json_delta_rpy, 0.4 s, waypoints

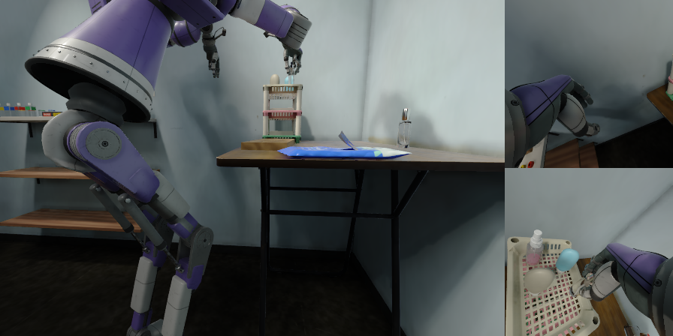R 656 -146 1085, 0 0 -100, 97 -25 0, 22, tips 15 26 125, 25 62 126, 6 65 126, -11 43 56. L 525 228 1101, 0 0 -100, -82 -57 0, 43, tips 15 -18 124, 24 -75 125, 6 -76 125, -10 -40 66. Base. Camera -369 -665 806, 80 58 -16, 59 -81 0

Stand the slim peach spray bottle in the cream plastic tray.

{"right": {"position": {"x": 0.9, "y": 3.7, "z": -23.5}, "rotation": {"roll": 0.0, "pitch": 0.0, "yaw": -0.1}, "grip": 0.08, "thumb": {"thumb_x": 1.5, "thumb_y": 14.0, "thumb_z": -3.2}, "index": {"index_x": -1.4, "index_y": -7.5, "index_z": -2.1}, "middle": {"middle_x": -0.2, "middle_y": -6.5, "middle_z": -2.2}, "ring": {"ring_x": 0.5, "ring_y": -0.4, "ring_z": 0.3}}, "left": {"position": {"x": -0.1, "y": -0.3, "z": 0.5}, "thumb": {"thumb_x": 0.3, "thumb_y": 0.4, "thumb_z": 0.0}, "middle": {"middle_x": 0.0, "middle_y": -0.2, "middle_z": 0.0}, "ring": {"ring_x": 0.0, "ring_y": 0.0, "ring_z": 0.1}}, "base": {"forward": -0.1, "left": 0.0, "turn_left": 0.0}}
